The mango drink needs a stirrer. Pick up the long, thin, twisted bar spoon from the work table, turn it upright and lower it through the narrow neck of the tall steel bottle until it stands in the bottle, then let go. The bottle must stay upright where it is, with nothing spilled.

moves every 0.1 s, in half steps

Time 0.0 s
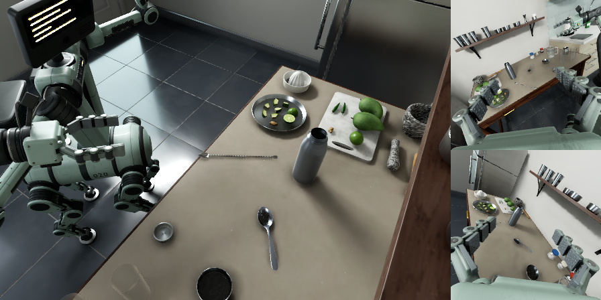C550 R450611356593518533537471412116e349673338 L430599498554520418416507446116e415660588

R500500500500500500492
R510508508501502502500
R527518521501504506485
R546528533501506509500
R557538542502508511486
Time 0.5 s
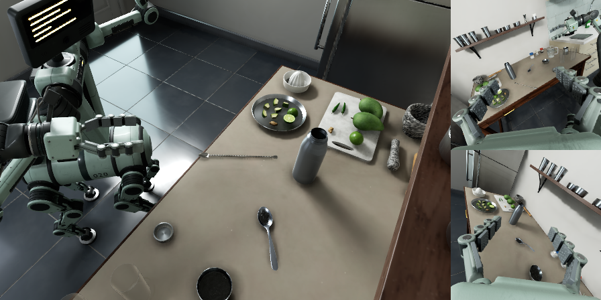C550 R458616361593522530535474410100e349671337 L430599498554520418416507446116e415660588

R567544550503508512500
R573550556502508515489e530464488
R575552560502510515500e545466486
R575552560504510514490
R573554561504510514500
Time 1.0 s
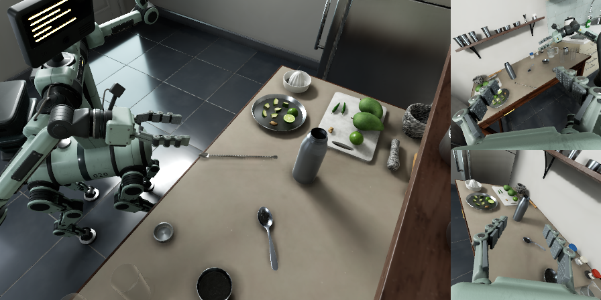C550 R478630376591535523530481407078e359661334 L430599498554520418416507446116e415660588

R573556561502510515490
R573556561502510515500
R572556559502510515489
R571558557502510515500
R570560555504512514490
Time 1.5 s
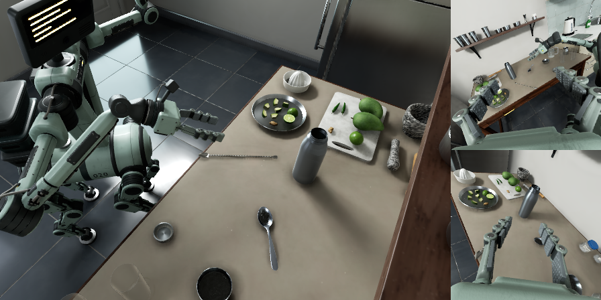C550 R498646393587547515524488404060e384655333 L430599498554520418416507446116e415660588

R570562555504512514500
R570564555502510515490
R569568554502510515500
R567570550502512515489e597518539
R566572549503512517500e591514544
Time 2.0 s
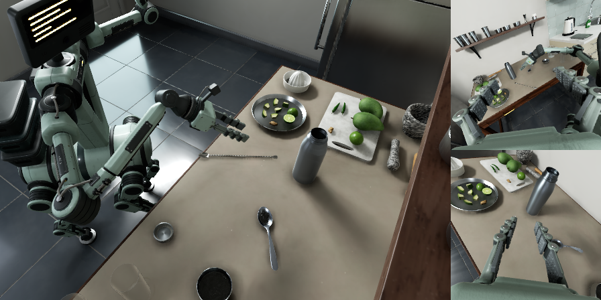C550 R517665408580560508515493401038e414660342 L430599498554520418416507446116e415660588

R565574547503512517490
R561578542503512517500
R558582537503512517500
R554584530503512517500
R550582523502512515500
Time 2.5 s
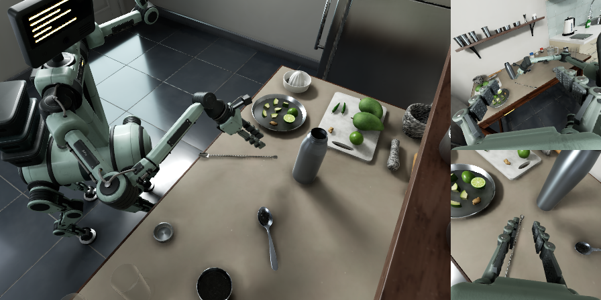C550 R533687418569572502504498400031e434665355 L430599498554520418416507446116e415660588

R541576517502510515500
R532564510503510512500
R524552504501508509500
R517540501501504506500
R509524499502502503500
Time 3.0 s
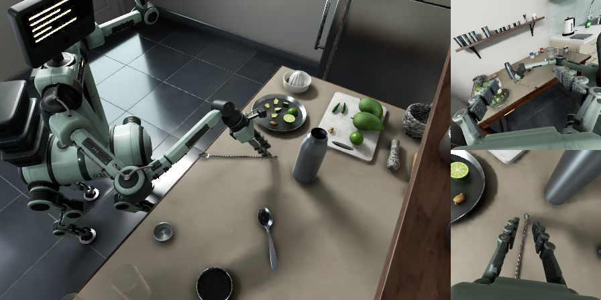C550 R540702420562579499498500400031e441670363 L430599498554520418416507446116e415660588

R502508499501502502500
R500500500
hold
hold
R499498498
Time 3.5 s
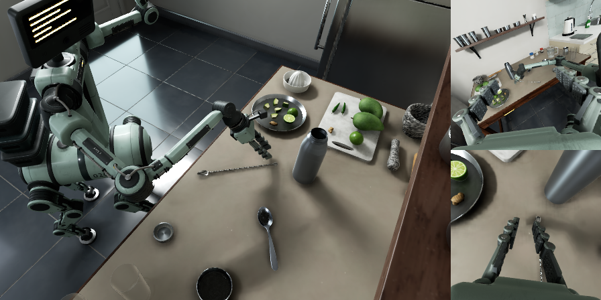C550 R540702420562579498497500400031e441671364 L430599498554520418416507446116e415660588

R499486494500494500500
R498474482500488500500
R497482464500480500500
R495498454500476500500
R497520462500480500500
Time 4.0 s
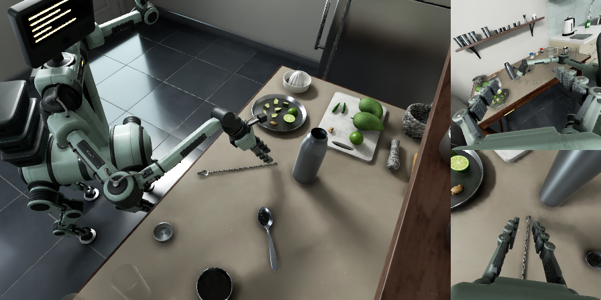C550 R539699412561579508513500401031e436669358 L430599498554520418416507446116e415660588

R503532479500488500500
R507532493500494500500e494500494
R506528499
R504520500
R500516500
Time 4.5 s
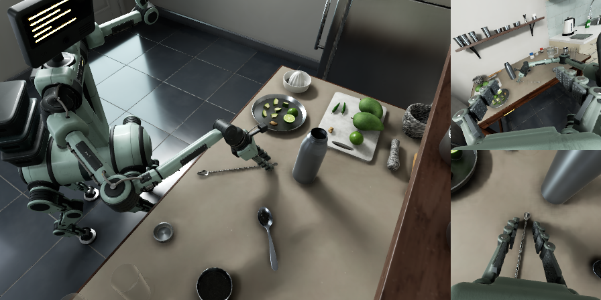C550 R540707410561579510517500401031e434670356 L430599498554520418416507446116e415660588

R500508500
hold
hold
R500508500499500503490
R500508500499500503490
R500508500500500500490
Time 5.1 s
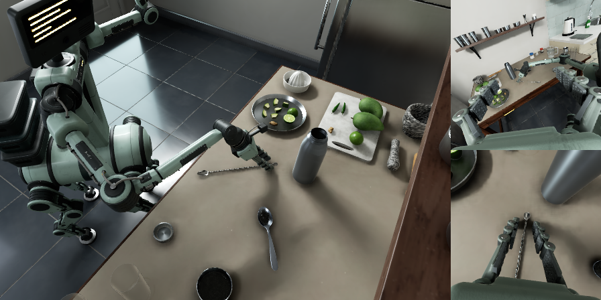C550 R540707410561579510517500401031e434670356 L429599499554520418416507446116e415660588

hold
R500508500499500503490
R500506500499500503490
R500506500500500500490
R500506500500500500490
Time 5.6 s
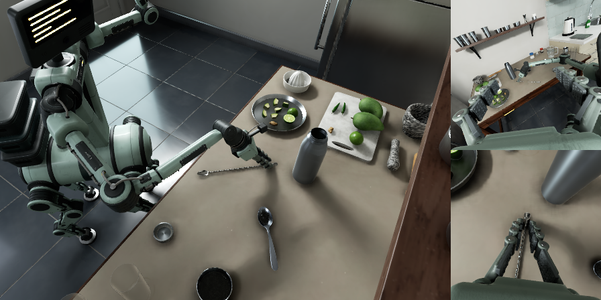C550 R541707411561578511517500401011e434670356 L430599498554520418416507446116e415660588

R499506498499500503486
hold
hold
R500504500500502500500
hold
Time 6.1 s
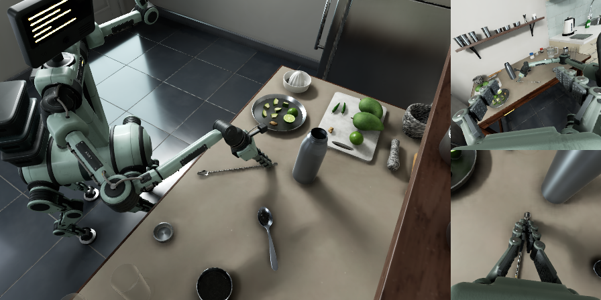C550 R540707410561579510517500401003e434670356 L430599498554520418416507446116e415660588

hold
R500488500500500500500
R500468500501500497500
R501440502503498493500
R502422499504498491500
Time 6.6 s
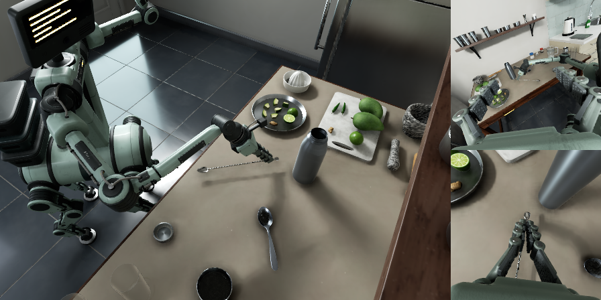C550 R540700411563577511517500401003e434669355 L430599498554520418416507446116e415660588

R503406498503500489500
R504396500503498486500
R507392500504498483500
R509392499504498481500
R511392498506498480500
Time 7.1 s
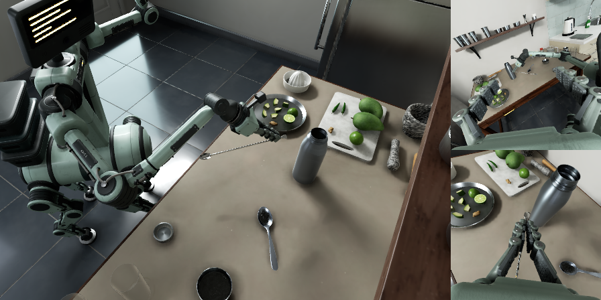C550 R542669410574565515519501402003e434663355 L430599498554520418416507446116e415660588

R512390497507498477500
R512392497506498475500e501474497
R514392496506498475500e500476500
R517392494507498474500
R520394495508498471500
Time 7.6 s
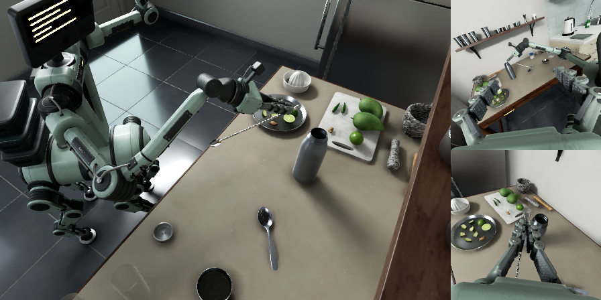C550 R546639409587545521522503402003e434658355 L430599498554520418416507446116e415660588

R522392493507498470500
R522392491508496467500
R525396491508496464500
R527404490510498463500
R530412491510498463500
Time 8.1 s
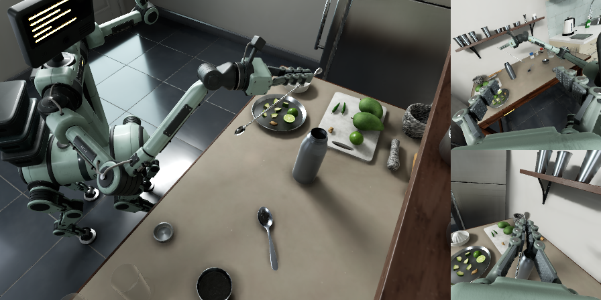C550 R553613407595518525525503403003e437656358 L430599498554520418416507446116e415660588

R531420490510496463500
R531432490510496463500
R532442487510498463500e512506511
R532450487510498463500
R531458490510496463500
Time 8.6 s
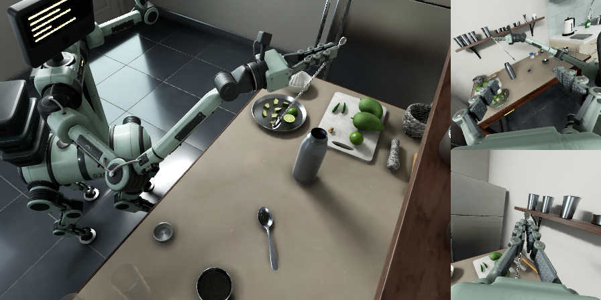C550 R562593403593478529530503405003e441657362 L430599498554520418416507446116e415660588

R531468490510496463500
R531476493508496464500e512496516 Le500498500
R526486500506498472500e499466503
R518494491506500480500e491448494
R515498486505500485500e491450496
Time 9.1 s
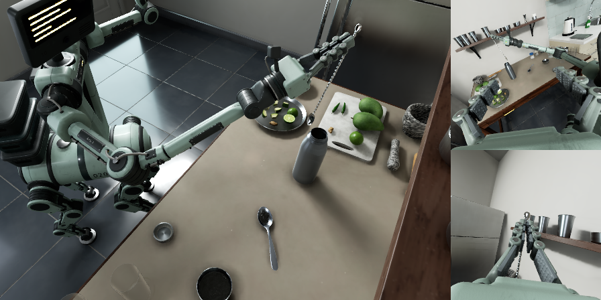C550 R568588402583453529533501406003e442652364 L430599499554520418416507446116e415660588

R514500484506500487500
R514498492505500485500
R514502496503498486500
hold
hold
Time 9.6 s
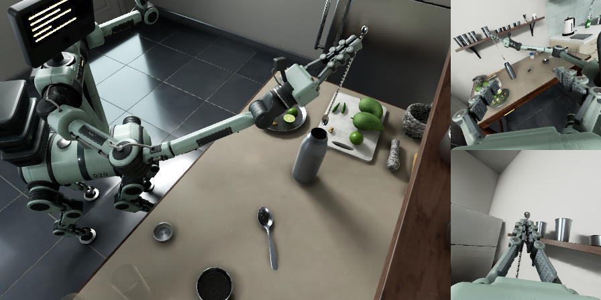C550 R572588400577443528534500406003e444647367 L430599498554520418416507446116e415660588

hold
R500500500
R500504500
R498520501499500498500
R497540502
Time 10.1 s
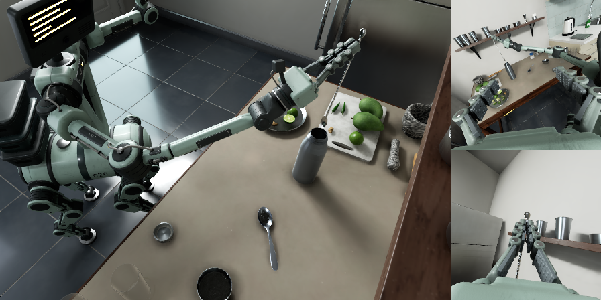C550 R571590400577443528534500406003e444648367 L430599499554520418416507446116e415660588

R498550501
R497554499
R497562499
R497574499
R496588498
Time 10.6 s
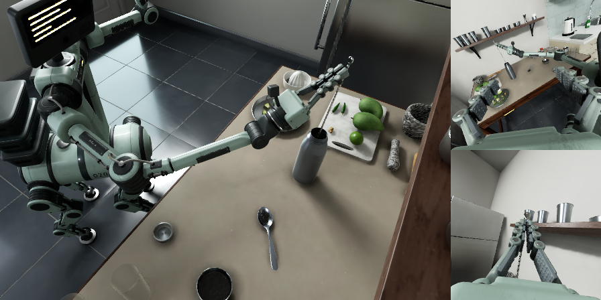C550 R571609400577443528534500406003e442657363 L430599498554520418416507446116e415660588

R496600498
R497606499
R496606498e491530494
R496606498
R496600498
